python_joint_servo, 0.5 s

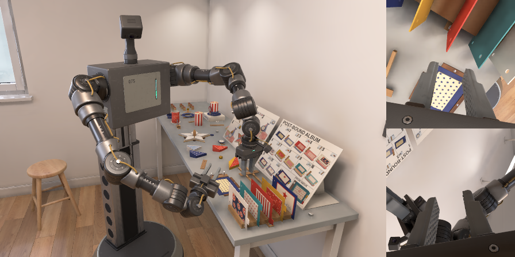R joints 50 13 -74 49 -24 75 52, 538 32 169, -22 91 34, -92 -31 25, 32. L joints 99 5 -126 63 -63 23 -44, 634 145 148, -1 2 -100, -26 -97 -2, 32. Torso joints 791. Base. Camera 1176 -818 731, -63 70 -34, 74 67 1
right.servo_j([0.877, 0.222, -1.286, 0.864, -0.427, 1.308, 0.911])
right.gripper.move(0.032)
left.servo_j([1.723, 0.089, -2.192, 1.099, -1.103, 0.398, -0.777])
left.gripper.move(0.032)
torso.move(0.791)
base.move(0.000, 0.000, 0.000)

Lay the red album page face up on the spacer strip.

right.servo_j([0.878, 0.221, -1.286, 0.863, -0.426, 1.307, 0.911])
left.servo_j([1.662, -0.137, -2.450, 0.643, -1.023, 0.716, -1.149])
